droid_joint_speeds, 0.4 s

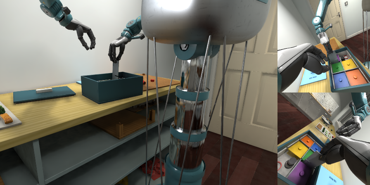R joints 71 -2 -120 46 -26 34 93, 442 92 976, -1 14 -99, -8 99 14, 0, tips 15 42 124, 23 54 125, 6 53 125. L joints 68 49 -96 69 140 -56 -73, 445 236 1048, -24 -24 -94, -35 93 -15, 14, tips 16 -32 125, 24 -61 125, 6 -61 125. Torso joints 525. Base. Camera -415 565 1068, 78 -57 -27, -59 -81 2

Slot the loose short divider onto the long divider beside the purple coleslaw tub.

[0.43, 0.17, -0.12, 0.62, -0.01, -0.22, 0.33, 1.00, 0.000, -0.003, 0.003, -0.001, -0.003, 0.000, 0.000, -0.002, 0.002, 0.00, 0.00, 0.00, 0.00, 0.00, 0.00, 0.00, 0.85, 0.000, 0.000, 0.000, 0.000, 0.000, 0.000, 0.000, 0.000, 0.000, 0.000, 0.000, 0.000, 0.000]
